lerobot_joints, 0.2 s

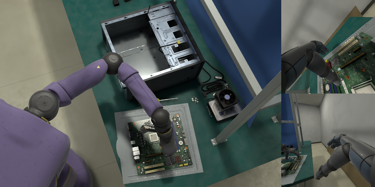R joints 51 43 -28 144 -137 64 -104, 470 -92 259, 21 76 -61, 92 6 39, 83, tips 17 -11 104, 26 92 107, 7 92 107. L joints 86 69 -81 98 91 -43 -24, 585 349 67, 15 5 -99, -68 73 -6, 83, tips 17 11 104, 26 -92 107, 7 -92 107. Torso joints 210. Camera 563 15 1400, -13 37 -92, 91 42 3
{"right_j1.pos": 50.6, "right_j2.pos": 42.7, "right_j3.pos": -27.8, "right_j4.pos": 144.2, "right_j5.pos": -137.2, "right_j6.pos": 64.3, "right_j7.pos": -104.2, "right_grip.pos": 100, "right_thumb_x.pos": 16.7, "right_thumb_y.pos": -10.8, "right_thumb_z.pos": 104.2, "right_index_x.pos": 26.3, "right_index_y.pos": 91.8, "right_index_z.pos": 106.6, "right_middle_x.pos": 7.2, "right_middle_y.pos": 91.8, "right_middle_z.pos": 106.6, "left_j1.pos": 85.8, "left_j2.pos": 69.1, "left_j3.pos": -81.2, "left_j4.pos": 98.4, "left_j5.pos": 90.6, "left_j6.pos": -43.1, "left_j7.pos": -24.4, "left_grip.pos": 100, "left_thumb_x.pos": 16.8, "left_thumb_y.pos": 10.8, "left_thumb_z.pos": 104.2, "left_index_x.pos": 26.3, "left_index_y.pos": -91.8, "left_index_z.pos": 106.6, "left_middle_x.pos": 7.2, "left_middle_y.pos": -91.8, "left_middle_z.pos": 106.6, "t1.pos": 209.9}

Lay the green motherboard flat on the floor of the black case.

{"right_j1.pos": 50.7, "right_j2.pos": 42.7, "right_j3.pos": -27.8, "right_j4.pos": 144.2, "right_j5.pos": -137.1, "right_j6.pos": 64.3, "right_j7.pos": -104.2, "right_grip.pos": 100, "right_thumb_x.pos": 16.7, "right_thumb_y.pos": -10.8, "right_thumb_z.pos": 104.2, "right_index_x.pos": 26.3, "right_index_y.pos": 91.7, "right_index_z.pos": 106.6, "right_middle_x.pos": 7.2, "right_middle_y.pos": 91.7, "right_middle_z.pos": 106.6, "left_j1.pos": 87.8, "left_j2.pos": 67.6, "left_j3.pos": -82.4, "left_j4.pos": 96.7, "left_j5.pos": 95.5, "left_j6.pos": -47.5, "left_j7.pos": -27.4, "left_grip.pos": 100, "left_thumb_x.pos": 16.7, "left_thumb_y.pos": 10.8, "left_thumb_z.pos": 104.2, "left_index_x.pos": 26.3, "left_index_y.pos": -91.7, "left_index_z.pos": 106.6, "left_middle_x.pos": 7.2, "left_middle_y.pos": -91.7, "left_middle_z.pos": 106.6, "t1.pos": 209.6}
